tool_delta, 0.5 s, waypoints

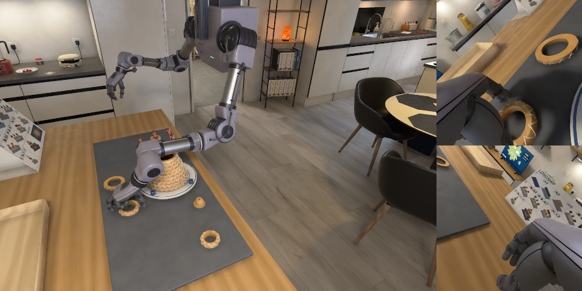R -573 548 1412, 0 100 0, -62 0 -78, 22, tips 15 28 125, 22 65 125, 5 65 125, -11 41 66, -27 38 59. L -331 706 705, -2 100 0, 99 2 10, 96, tips 15 12 123, 26 -102 126, 5 -106 125, -11 -40 66, -27 -38 59. Base. Camera 1583, 0 53 85, 100 -1 0

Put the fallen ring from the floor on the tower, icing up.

Rt500500500i500500500m500500500r500500499l500500500 L500499480t500500500i501497499m500500500r500500500l500500500 B500500500
